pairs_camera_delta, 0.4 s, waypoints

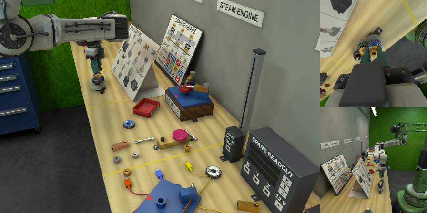R -325 -190 1354, 0 85 53, -27 51 -82, 23. Base. Camera 683, 0 -84 -54

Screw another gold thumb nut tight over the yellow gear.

position x=-9 y=-6 z=+48 rotation rx=+0.6 ry=-8.3 rz=-5.5 grip=-11 | base forward=+0 left=+0 turn_left=+0.0
